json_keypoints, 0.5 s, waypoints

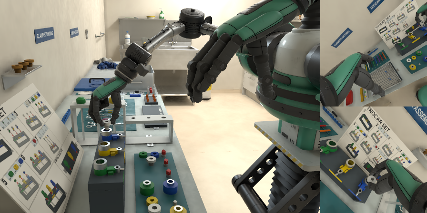R 551 -113 178, 1 1 -100, 97 25 2, 18, tips 15 29 124, 24 61 125, 7 63 124, -10 42 56, -22 42 51. L 324 275 378, 0 0 -100, -100 0 0, 96, tips 15 12 123, 21 -106 124, 4 -106 125, -13 -107 122, -28 -104 102. Base. Camera 476 653 483, -11 -94 -32, -99 11 2
{"right": {"points": [549.8, -114.5, 297.9, 533.2, -118.1, 177.6, 569.7, -108.6, 178.2], "thumb": [14.8, 29.2, 124.1], "index": [23.9, 61.0, 125.2], "middle": [6.6, 62.8, 124.3], "ring": [-10.0, 42.3, 55.9], "little": [-21.9, 41.9, 50.7]}, "left": {"points": [324.2, 275.4, 498.2, 265.8, 275.1, 378.4, 381.8, 275.2, 378.0], "thumb": [15.1, 12.0, 123.1], "index": [21.1, -105.7, 124.2], "middle": [4.0, -106.2, 125.3], "ring": [-12.5, -106.9, 121.5], "little": [-28.1, -104.4, 102.2]}, "base": [0.0, 0.0, 0.000]}

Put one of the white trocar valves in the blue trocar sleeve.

{"right": {"points": [550.1, -114.6, 280.4, 540.6, -116.3, 160.3, 563.0, -110.4, 160.6], "thumb": [15.7, 36.7, 122.3], "index": [23.1, 56.5, 123.9], "middle": [6.4, 60.7, 123.6], "ring": [-10.2, 42.5, 55.8], "little": [-21.6, 41.9, 50.6]}, "left": {"points": [324.3, 275.5, 498.2, 265.9, 275.3, 378.4, 381.9, 275.4, 378.0]}, "base": [0.0, 0.1, 0.000]}
